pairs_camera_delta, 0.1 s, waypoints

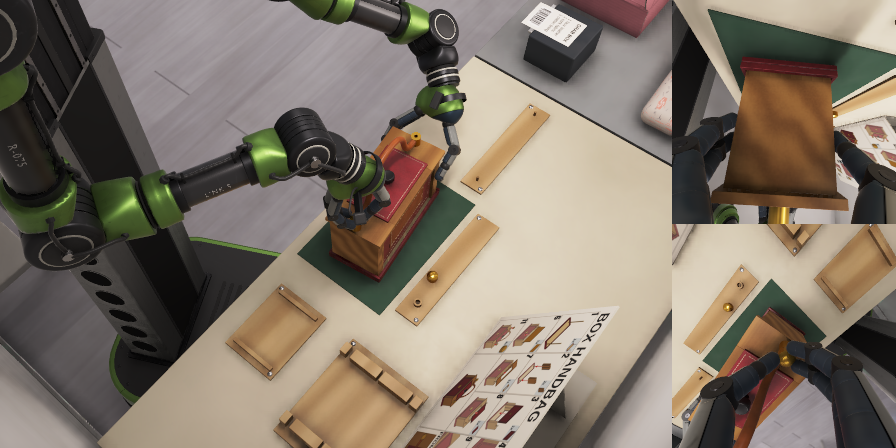R 35 -14 1251, 4 50 86, -99 16 -5, 9, tips 0 -13 145, 12 11 146, -12 14 146. L 146 -120 1415, -41 89 18, 84 45 -30, 96, tips 0 57 145, 12 -56 146, -12 -56 147. Base. Camera 2039, -4 -50 -86

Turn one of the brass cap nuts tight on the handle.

R: position x=-1 y=+0 z=+0 rotation rx=+1.4 ry=+15.7 rz=+27.6 grip=-9 thumb thumb_x=+0 thumb_y=+14 thumb_z=-6 index index_x=+0 index_y=-11 index_z=-4 middle middle_x=+0 middle_y=-13 middle_z=-5 | L: position x=+0 y=+0 z=+0 rotation rx=+0.3 ry=-0.4 rz=-0.1 grip=-14 thumb thumb_x=+0 thumb_y=-2 thumb_z=+1 index index_x=+0 index_y=+2 index_z=+1 middle middle_x=+0 middle_y=+3 middle_z=+0
